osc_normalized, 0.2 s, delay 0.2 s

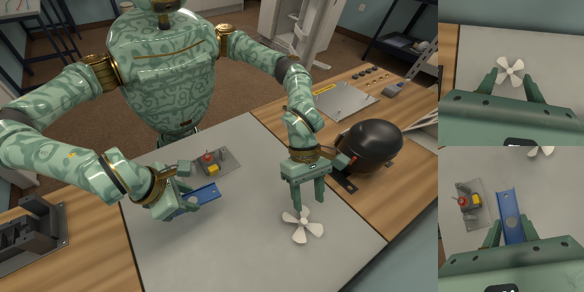R 588 -172 130, 7 52 -85, 99 -12 0, 41. L 742 82 104, 55 -10 -83, -20 -98 -1, 55. Base. Camera 805 -225 577, -55 34 -76, 53 85 0

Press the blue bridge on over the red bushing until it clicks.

[-0.217, 0.192, 0.002, -0.007, -0.008, 0.043, 0.98, 0.000, 0.000, 0.000, 0.000, 0.000, 0.000, 0.00, 0.000, 0.000, 0.000]
